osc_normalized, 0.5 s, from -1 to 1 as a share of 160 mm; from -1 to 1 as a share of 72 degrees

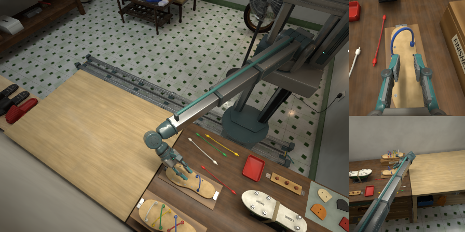R 896 -148 109, 4 79 -61, 100 -5 0, 26. Base. Camera 1109 -62 947, -45 -31 -84, -55 84 -1

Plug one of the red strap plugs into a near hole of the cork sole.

[-0.356, 0.138, 0.323, -0.509, -0.003, -0.056, 0.47, 0.000, 0.000, 0.000]
